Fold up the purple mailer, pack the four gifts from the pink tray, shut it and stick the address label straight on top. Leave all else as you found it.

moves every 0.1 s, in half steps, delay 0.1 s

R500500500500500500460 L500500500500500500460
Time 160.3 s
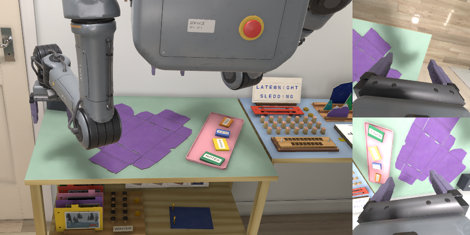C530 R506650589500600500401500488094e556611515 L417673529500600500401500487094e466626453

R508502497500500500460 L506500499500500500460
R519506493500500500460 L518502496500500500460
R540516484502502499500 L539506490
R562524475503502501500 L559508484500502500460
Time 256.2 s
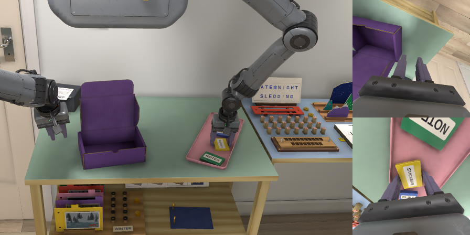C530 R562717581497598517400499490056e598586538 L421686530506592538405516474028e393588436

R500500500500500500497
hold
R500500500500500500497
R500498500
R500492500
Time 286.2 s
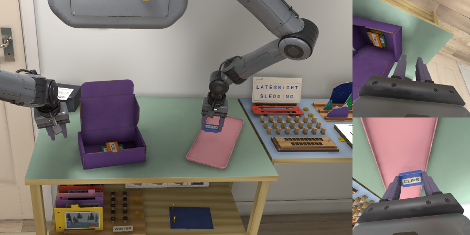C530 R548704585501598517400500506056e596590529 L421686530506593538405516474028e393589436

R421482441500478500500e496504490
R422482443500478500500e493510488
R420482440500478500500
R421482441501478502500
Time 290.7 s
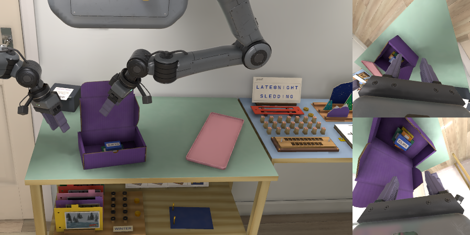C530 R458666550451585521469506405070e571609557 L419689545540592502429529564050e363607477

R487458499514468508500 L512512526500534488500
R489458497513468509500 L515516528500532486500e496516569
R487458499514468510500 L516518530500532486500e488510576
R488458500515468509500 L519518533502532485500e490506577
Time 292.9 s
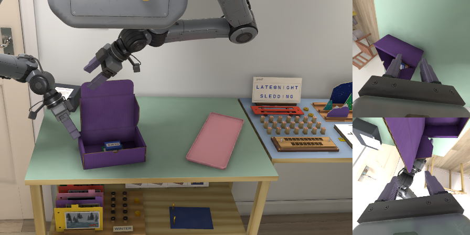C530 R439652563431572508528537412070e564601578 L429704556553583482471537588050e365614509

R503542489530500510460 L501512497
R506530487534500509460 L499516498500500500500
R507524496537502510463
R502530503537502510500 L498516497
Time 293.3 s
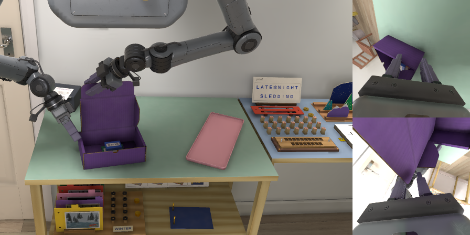C530 R439658562425562524524559423027e565606569 L430705556555581481473539588050e366614510

R503540505535502507500
R500532514534502509500
R500524514534500509500
R499524513534502509500e477518482
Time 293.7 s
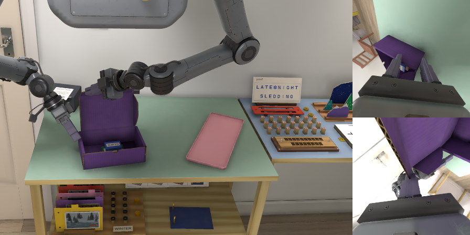C530 R438662563421548538519578440002e563611563 L430705556556581481473539588050e366614510

R500522514532502510500
R498522515532502510500
R499522517535502511500
R499522517535502511500
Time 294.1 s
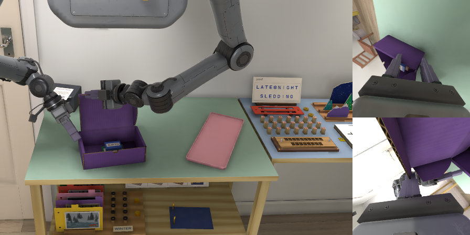C530 R438666566418529549511592464002e557615559 L430705556555581481473539588051e366614510

R498520520535502511500
R497520521535502511500
R496520524536504513500
R496518524535504511500
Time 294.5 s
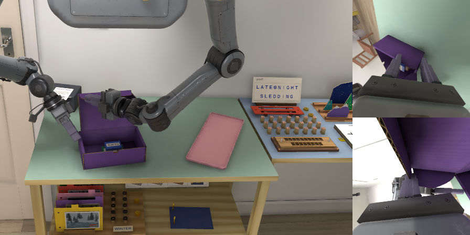C530 R436671570416505554502600494002e546620551 L429705556555581481473539588051e366614510

R499510517523504507500
R501500509509504504500
R503494505501504502500
R504490502496504500540
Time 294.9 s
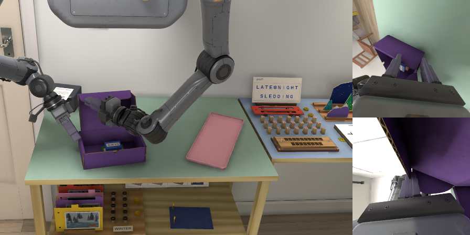C530 R436673571416495554498600506002e543622549 L429705556555581481473539588051e366614510

R505484497483504496540e524490523
R508476490471504492540
R509472478465502489540
R514468463462500488540
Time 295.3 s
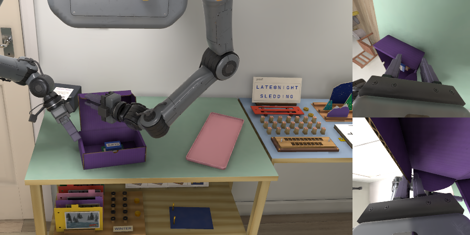C530 R437670569417508554503599490029e551619554 L430705556555581481473539588050e366614510

R517454452463500490540
R517440449465500489540
R515428453465500489535
R512422466465500489500e531482511
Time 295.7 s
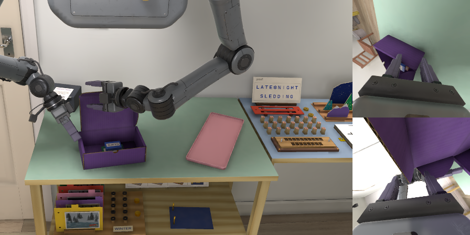C530 R440660560418527550511593466073e559615555 L430705556555581481473539588050e366614510

R508434495472504489500e517486515
R505448523481508488500e505492516
R502454534484510489500
R502460537484508489500
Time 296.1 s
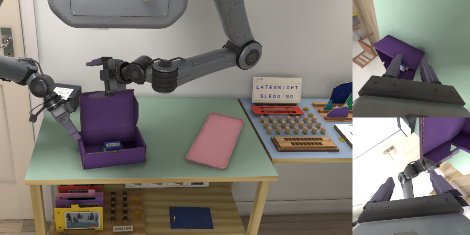C530 R442645559424547545518582445094e564612559 L430705556555581481473539588050e366614510

R492478548479504489500
R485498555476502492500
R491504539485502495500
R500504514494500499500
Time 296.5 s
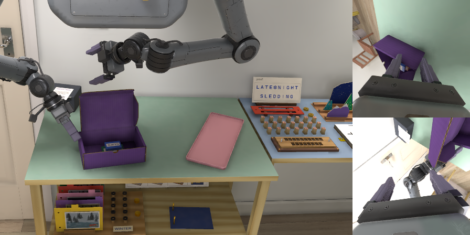C530 R440641570429558539521571433094e563608568 L430705556555581481473539588050e366614510

R502502499
hold
hold
hold
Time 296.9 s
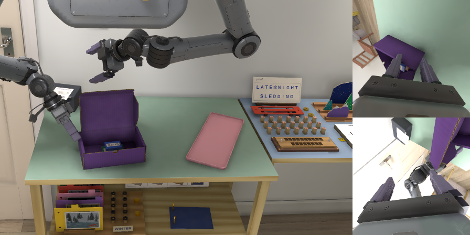C530 R440641570429559538521570432094e564607569 L430705556555581481473539588050e366614510

R498528504496500498500
R497556507491500496500e500492514
R503552493492500498500e501496506
R511540472492500498500
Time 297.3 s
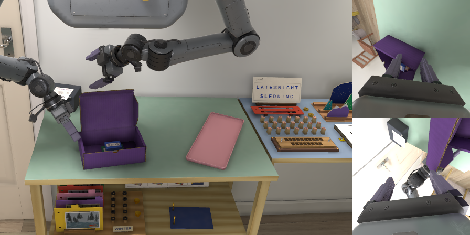C530 R440650570430561536522567429094e564606570 L430705556555581481473539588050e366614510

R517540449488500496500
R520544438486500492500
R520552438484504489500
R517560444483506485500
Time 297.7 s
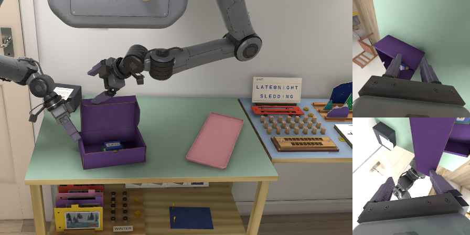C530 R444659558434569530524558422094e564609564 L430705556555581481473539588050e366614510

R512566452485506483500
R511568460487508482500e477520482
R509570466486508481500
R507572474486506481500
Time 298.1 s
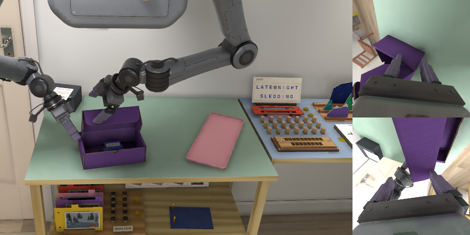C530 R446674549445580525527545415094e560614559 L430705556555581481473539588050e366614510

R505572482486506481500
R504570488486506481500
R503562493488504484500
R502550496491502486500
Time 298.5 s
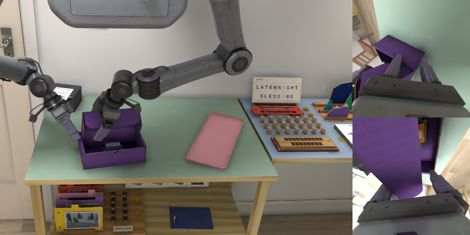C530 R447688546457588519528533410094e557616555 L430705556555581481473539588050e366614510

R503538493492502491500
R500532493491502494500
R503530489480500491500
R505538482468500487500
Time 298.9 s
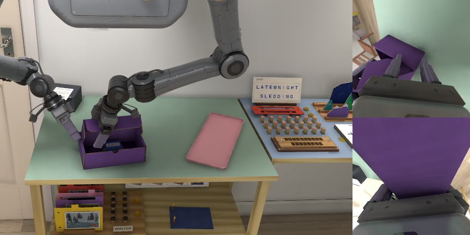C530 R447693546462591514529526408094e554618550 L430705556555581481473539588050e366614510

R507544477465500486500
R498500497500500500500 L498500497500500500500
R494502494
hold
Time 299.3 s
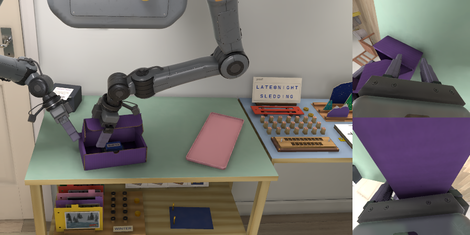C530 R448693544464592514532527409094e554618553 L430705556556580480474540588050e365614511

hold
hold
hold
hold
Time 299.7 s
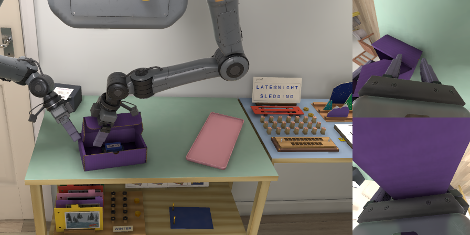C530 R447692546463592512529523407094e554619549 L429705556555581480473540588050e365614510

R500496500
R500488500
R500474500
R500460500501500502500
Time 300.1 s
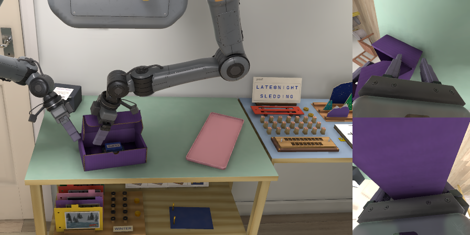C530 R447689545463592511529523407094e555618549 L429705556555581480473540588050e365614510

R501450502501498506500
R501442502505496511500
R502432503507494519500
R502422503509490525500
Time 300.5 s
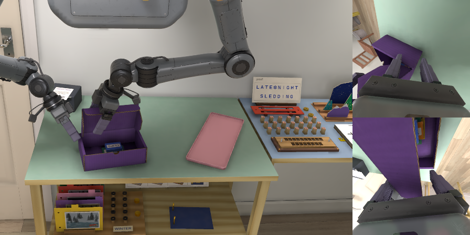C530 R447678546457589512530527408094e559617551 L429705555555581480473540588050e365614510

R503420505511490529500
R501422509513490528500 L500500500
R497428518518492524500 L500494500
R492434529523494521500 L500488500
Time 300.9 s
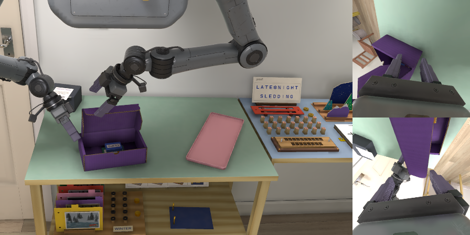C530 R447659548437576517529543415094e569609558 L430704556555581481473539588050e365614510

R487444536526498515500 L499484498
R487454539525500510500 L500482500
R489466528520500509500 L504488500502498503500
R494480520513500506500 L510496501503496505500
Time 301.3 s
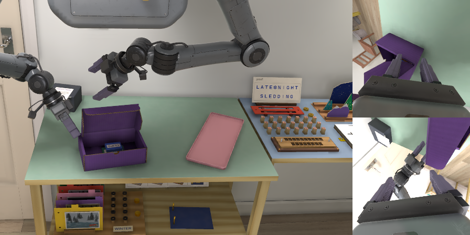C530 R445649555431567527526559423094e569609558 L429701556555581481473539588050e364613509

R496492509 L509500499
R498498504 L503500501501498502500
hold
hold
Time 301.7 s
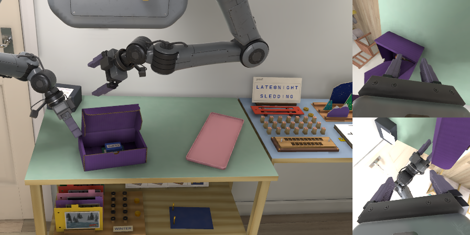C530 R444647557429564530525562426094e569610557 L431701556553583483470537588050e364613508

hold
R500500500502500499500
L500502500
R500500500500500500500 L501502502
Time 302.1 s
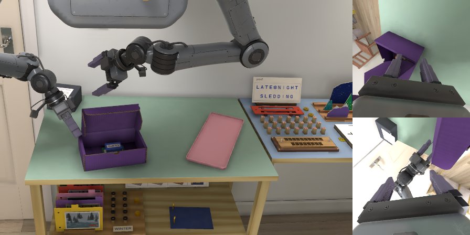C530 R444647557430564530525562426094e569610557 L431701556553583483470537588050e364613507

hold
hold
hold
R509518473488502496466 L503508493500502500500
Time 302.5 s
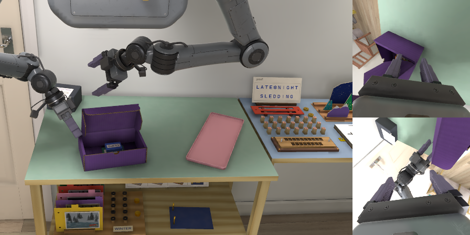C530 R444647557430564530525562426094e569610557 L431701556553583483470537588050e364613508

R517536449476502492500 L505516490
R511542460469502489500 L504518488
R501544487466500488500e501480542 L501516494
R499544503466500488500e494476558 L500514500
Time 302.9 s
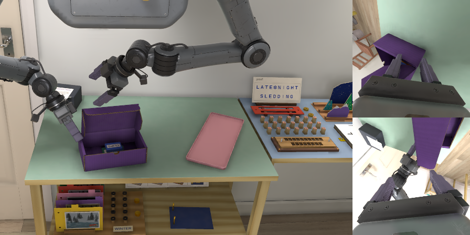C530 R446654549434573519527546416090e570609556 L432704554553583483471537588050e365614507

R505546504465500486500e486486549 L498516501
R504548500464500485500e472502534
R503546498465500482500
R505542492467500481500
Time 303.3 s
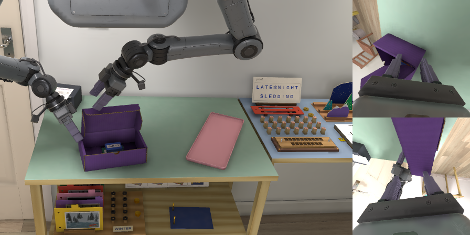C530 R446664550442582500530521407060e566607566 L432704554555582481472539588050e366614508

R508542486466500479500
R510544482466500479500 L498516501
R509544480469498481500
R508546479482498483500
